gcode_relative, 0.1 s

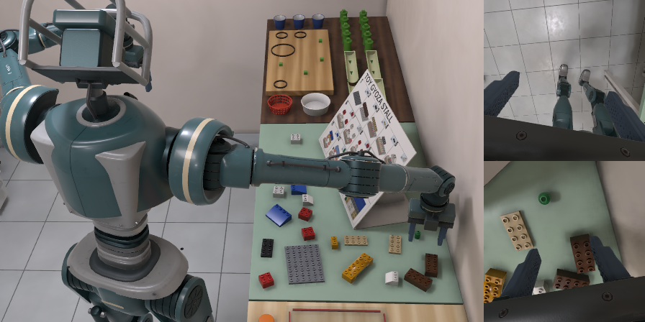R 369 -670 68, 0 1 -100, 14 -99 -1, 64. L 428 213 353, 0 0 -100, 0 -100 0, 110. Base. Camera -740 -668 1257, 69 32 -65, 37 -93 -6

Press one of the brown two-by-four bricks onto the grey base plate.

T1 G91 G1 X-11.1 Y-4.2 Z-0.1 A0.0 B0.0 C0.0 S75.6
